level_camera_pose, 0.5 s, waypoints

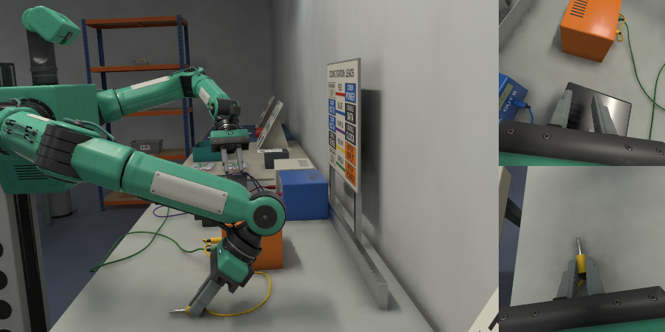R -110 394 779, -62 78 -6, -9 0 100, 12. L -54 251 1317, 11 76 -63, -98 0 -17, 30. Base. Camera 1210, -1 18 98, 100 4 0
R473598445438578494491500600012 L486563579511576437402500483030 B500500500

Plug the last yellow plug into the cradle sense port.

R472590449439578489482500598000 L486563579512576436402500482030 B501501500
